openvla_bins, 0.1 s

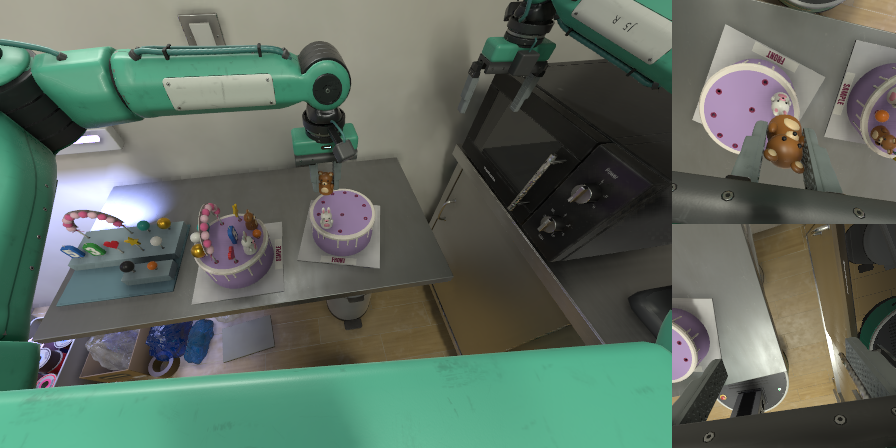R 337 -260 558, -1 61 79, 100 -5 5, 110. L -21 -83 529, -1 61 79, -98 14 -12, 31. Base. Camera 632, 0 -61 -79

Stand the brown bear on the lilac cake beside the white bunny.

128 128 128 128 128 128 255 145 132 137 128 127 125 64 128 128 128
